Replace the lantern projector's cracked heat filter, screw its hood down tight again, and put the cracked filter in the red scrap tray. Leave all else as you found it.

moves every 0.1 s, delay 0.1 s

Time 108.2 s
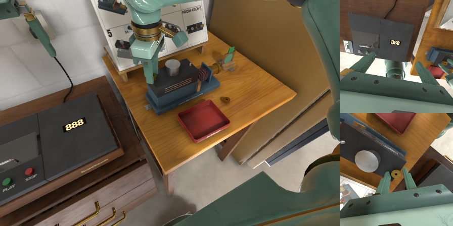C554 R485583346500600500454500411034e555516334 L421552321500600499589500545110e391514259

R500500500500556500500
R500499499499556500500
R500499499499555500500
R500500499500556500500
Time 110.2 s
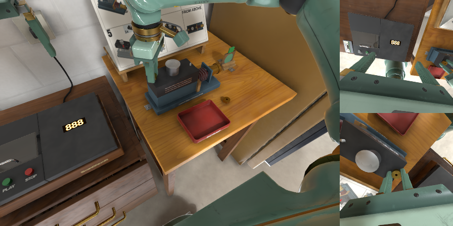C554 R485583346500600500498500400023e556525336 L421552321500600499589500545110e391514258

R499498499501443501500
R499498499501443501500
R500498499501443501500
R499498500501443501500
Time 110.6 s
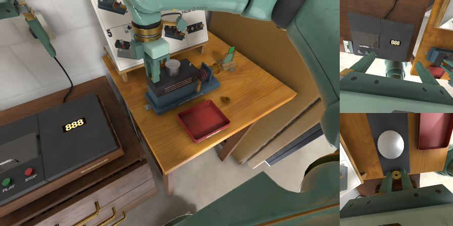C554 R485583346500600500573500432023e556532337 L421552321500600499589500545110e391514258

R499498500501443501500
R499498500501443501500
R499498500501443501500
R499497500501444501500
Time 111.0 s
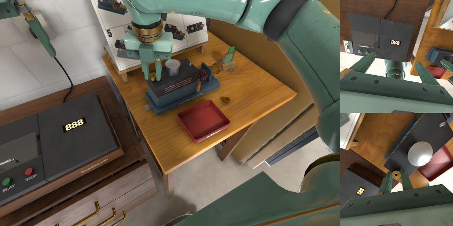C554 R485583346501600500600499509023e555539337 L421552321500600499589500545110e391514258

R499497500501444501500
R499496500500443501500
R499496499500442501500
R499496499501443502500
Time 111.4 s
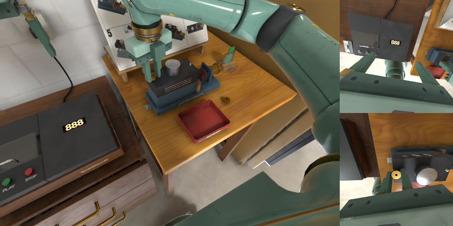C554 R485583346501600500560500580023e554545337 L421552321500600499589500545110e391514258

R499495499501444502500
R499495499500448501500
R499495499500467501500
R499495499500487501500
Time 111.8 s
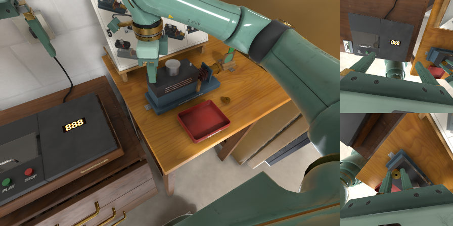C554 R485583346501600500488500599023e552551336 L421552321500600499589500545110e391514258

hold
hold
R500499499500500500500
hold
hold
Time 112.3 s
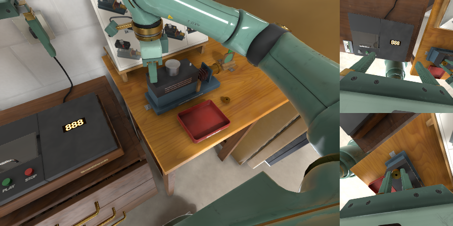C554 R485583346501600500483500599023e552551336 L421552321500600499589500545110e391514258

hold
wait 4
R500497499500523501514
R499496499500546500510
R499496499500556500500
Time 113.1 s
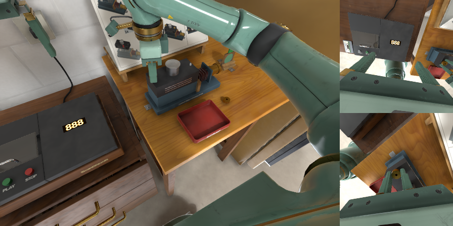C554 R485582346500600500506500600037e553548336 L421552321500600499589500545110e391514258

R500498500500556500500
R501499500499556500500
R501499500499556500500
R500499500500557500500e503486500
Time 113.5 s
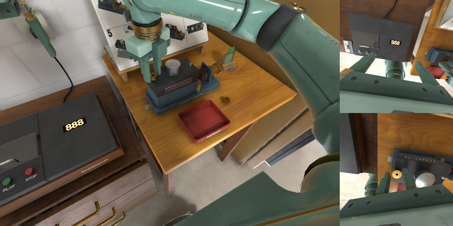C554 R485582346500600500578500563033e555539337 L421552321500600499589500545110e391514258

R500500499500556500500
R500500499500556500500
R500499499499556500500
R500499500499556500500
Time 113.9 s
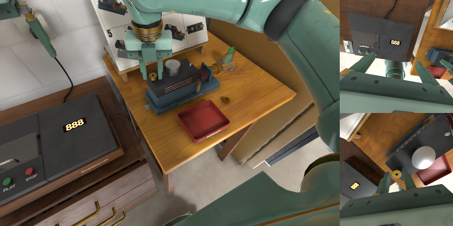C554 R485582346500600500599500484033e556533337 L421552322500600499589500545110e391514259

R501499500500556500500
R501500499500556500500
R500500499499556500500
R500499499499556500500
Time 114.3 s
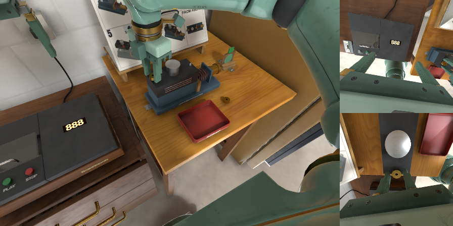C554 R485583346500600500554501416033e556526336 L421552322500600499589500545110e391514259

R500499499499556500500
R500500499500556500500
R500500500500555500500
R500499500499556500500
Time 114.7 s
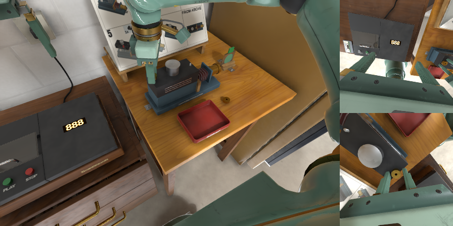C554 R485583346500600501474501404033e555519335 L421552322500600499589500545110e391514259

R501499500499556500500
R501499499500556500500
R500499499500556500500
R500500499499556500500
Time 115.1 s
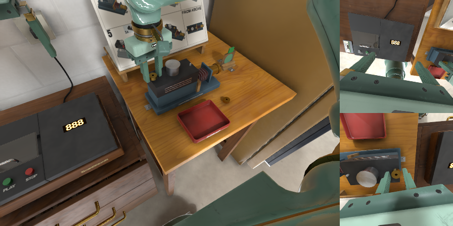C554 R485583346500600500411500455033e554512333 L421552322500600499589500545110e391514259

R500500500499556500500
R500499500500556500500
R500499499500552500466e497488495
R501499499500532500500
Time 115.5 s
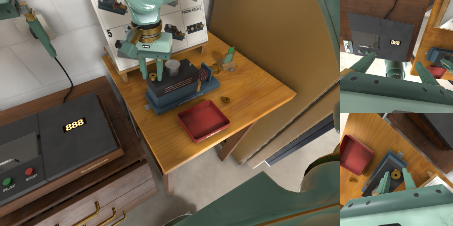C554 R485583346500600500407500536033e551506331 L421552322500600499589500545110e391514259

R500500500500507500500
R499500500500477500500
R500499500501455501500
R499499500501444501500
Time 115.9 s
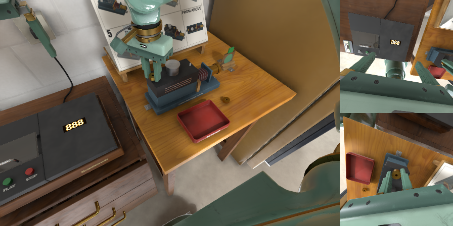C554 R485583346500600500405501532023e553509332 L421552322500600499589500545110e391514259

R499499500500443500500
R499499500500443501500
R499499500500443501500
R499499500501442501500
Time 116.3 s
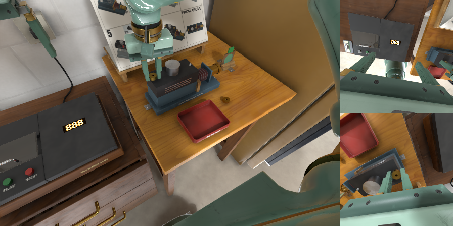C554 R485583346500600500413500451023e555516334 L421552322500600499589500545110e391514259

R499499500501443501500
R499499500500443501500
R498499500500443501500
R498499500501443501500
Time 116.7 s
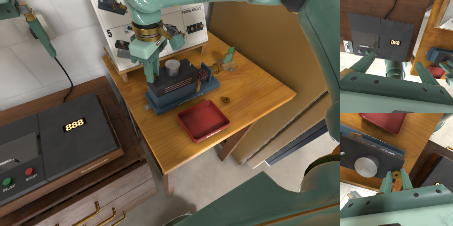C554 R485583346500600500478500402023e556524336 L421552322500600499589500545110e391514259

R498499499501443501500
R499499499501444501500
R499499499501443501500
R499499499500443501500
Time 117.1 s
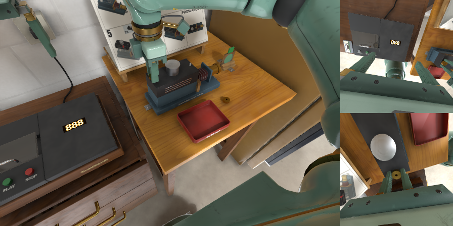C554 R485583346500600500557500418023e556531337 L421552322500600499589500545110e391514258

R499499499500442501500
R499499499501443501500
R499499499501443501500
R499498499500443501500
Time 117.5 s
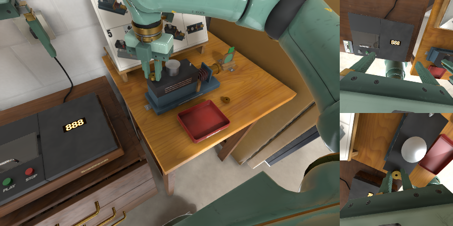C554 R485583346501600500599499487023e555538337 L421552322500600499589500545110e391514258

R499498499500442501500
R499498499501443501500
R499497499501443501500
R500497499500443501500
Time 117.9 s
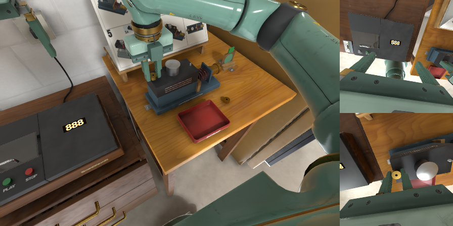C554 R485583346501600500576499566023e554544337 L421552322500600499589500545110e391514258

R500496499500443501500e495519498
R500496499500443501500e496513499
R500496499500447501500e498506499
R500496499500467501500e500501500
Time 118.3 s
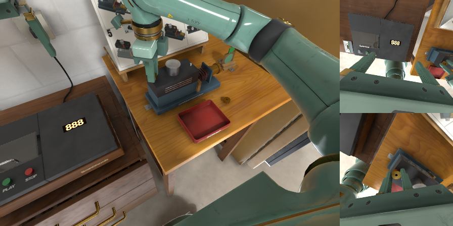C554 R485582346501600500502500600023e552550336 L421552321500600499589500545110e391514258

R500496499500488501500
hold
hold
R500499499500500500500
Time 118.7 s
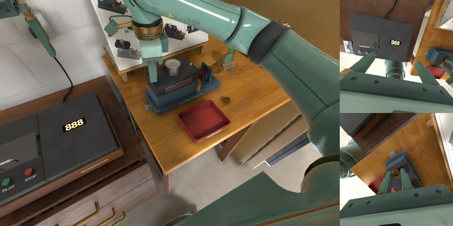C554 R485582346500600500482500598023e553550336 L421552321500600499589500545110e391514258

hold
hold
hold
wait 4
R500499499500504500514
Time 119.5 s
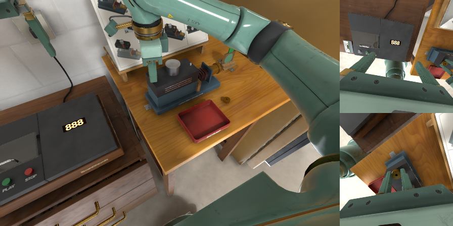C554 R485582346500600500482500598023e552550336 L421552321500600499589500545110e391514258

R500498499500523500510
R500496499500544500500
R500497500500554500500
R500499500500556500500
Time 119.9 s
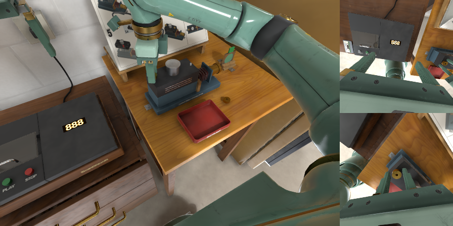C554 R485581346500600500526500597033e554544337 L421552321500600499589500545110e391514258

R500500500499557500500
R501499499499556500500
R501499499500556500500
R500499500500556500500
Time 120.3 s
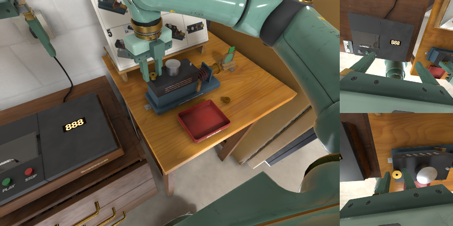C554 R485582346500600500589500545033e556536337 L421552321500600499589500545110e391514258

R500500500500556500500
R500500500500556500500
R500499499499556500500
R500499499499556500500
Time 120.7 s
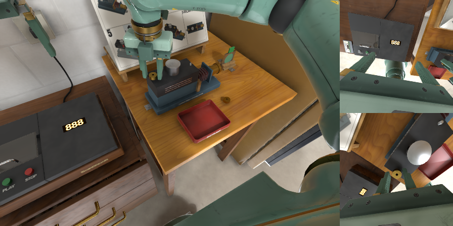C554 R485582346500600500593500464033e556529337 L421552321500600499589500545110e391514258

R500499499500556500500
R500499499500557500500
R501499499499556500500
R501500500499556500500
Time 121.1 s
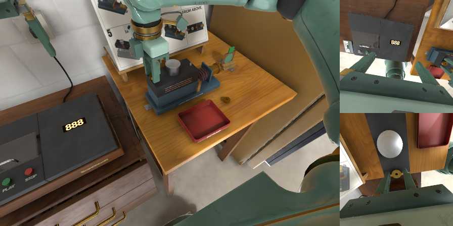C554 R485582346500600500535500406033e556522336 L421552321500600499589500545110e391514258

R500500500500556500500
R500500499500556500500
R500499499499556500500
R500499499499556500500
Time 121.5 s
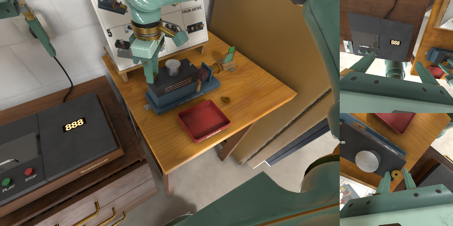C554 R485582346500600500454500411033e555515334 L421552321500600499589500545110e391514258

R500500500500556500500
R501500499500556500500
R501499499499556500500
R500499499499556500500
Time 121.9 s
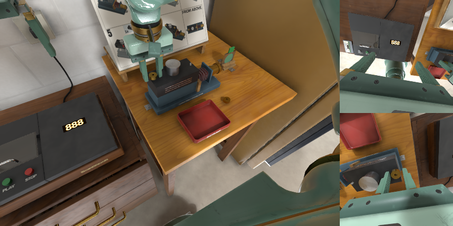C554 R485582346500600500403500475033e553508332 L421552321500600499589500545110e391514258

R500499500500555500500e496490496
R500499500500552500466e498495498
R500500499500532500500
R500500499500507500500
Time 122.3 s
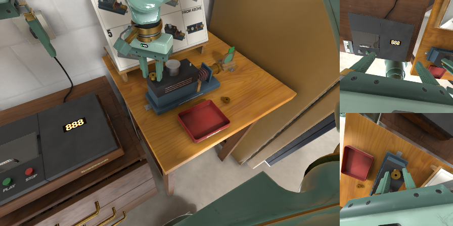C554 R485583346500600500413501549022e551505330 L421552322500600499589500545110e391514259

R500500500500478500500
R500500500501455501500
R499499500501445501500
R499499500500443500500
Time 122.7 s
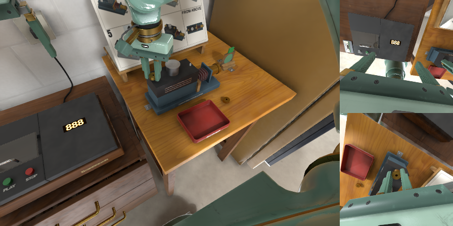C554 R485583346500600500401500512022e553510333 L421552322500600499589500545110e391514259

R499499500500443501500
R499499500500442501500
R499499500501442501500
R498499500501442501500
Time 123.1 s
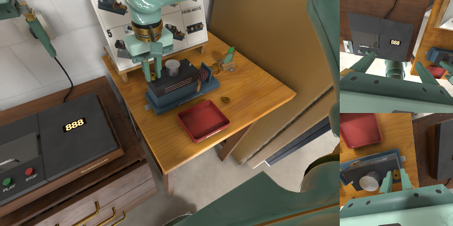C554 R485583346501600500425500434022e555518335 L421552322500600499589500545110e391514259

R498499500501443501500
R498499500500442501500
R498499500500443501500
R498499499501443501500
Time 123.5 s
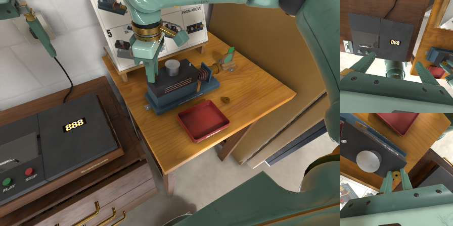C554 R485583346501600500499500400022e556525336 L421552322500600499589500545110e391514258

R498499499501443501500
R498499499500442501500
R498499499500443501500
R498499499500443501500
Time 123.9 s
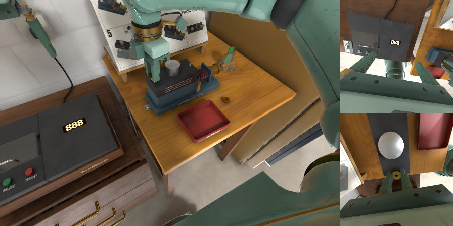C554 R485583346501600500573499432022e556532337 L421552322500600499589500545110e391514258

R498499499500443501500
R499499498500442501500
R499498498500442501500
R499498498500442501500
